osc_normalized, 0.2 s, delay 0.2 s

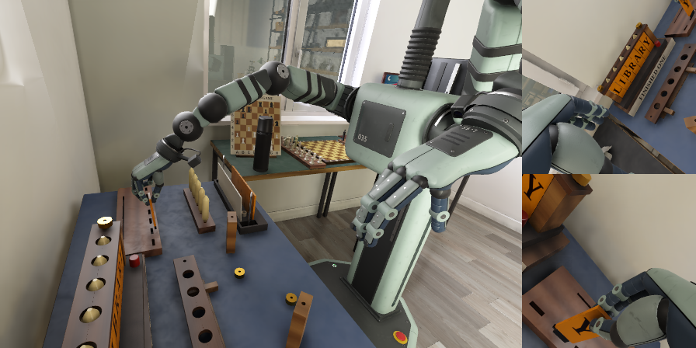R 712 -103 117, 0 -1 -100, 100 0 0, 0, tips 12 32 104, 20 44 106, 6 45 105, -8 34 49. L 474 357 309, 1 0 -100, -97 26 -1, 81, tips 13 10 103, 18 -89 104, 3 -89 105, -11 -90 102. Base. Camera 729 503 463, -42 -81 -41, -90 42 10

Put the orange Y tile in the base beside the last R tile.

[-0.018, -0.017, 0.081, 0.000, 0.000, 0.000, 1.00, 0.000, 0.000, 0.000, 0.000, 0.000, 0.000, 0.000, 0.000, 0.000, 0.000, 0.000, 0.000, 0.000, 0.000, 0.000, 0.000, 0.000, 0.000, -1.00, 0.000, 0.000, 0.000, 0.000, 0.000, 0.000, 0.000, 0.000, 0.000, 0.000, 0.000, 0.000, 0.000, 0.000, 0.000]
